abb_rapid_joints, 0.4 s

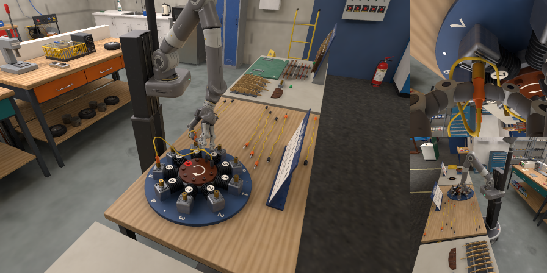R joints 19 33 -13 135 -72 34 59, 287 -318 953, -30 -46 -83, 79 -61 4, 8, tips 0 -17 157, 30 98 175, 0 14 160, -30 94 176. Torso joints 869. Base. Camera 525 -1292 1644, -16 82 -56, 98 18 0
MoveAbsJ [19.2,33.4,-13.0,134.9,-71.9,34.5,59.2], vmax, fine, tool0;
g_MoveTo 7.7;
Set_thumb [0.0,-16.6,157.3];
Set_index [30.3,98.1,175.3];
Set_middle [0.0,14.4,159.8];
Set_ring [-30.3,94.3,176.3];
Set_torso [869.4];
Set_base [0.0,0.0,0.0];

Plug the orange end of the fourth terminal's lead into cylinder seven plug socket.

MoveAbsJ [19.0,33.5,-13.2,135.0,-72.2,34.4,59.7], vmax, fine, tool0;
g_MoveTo 69.6;
Set_thumb [0.0,-49.4,172.9];
Set_index [30.3,119.0,162.3];
Set_middle [0.0,48.1,175.7];
Set_ring [-30.3,122.3,159.0];
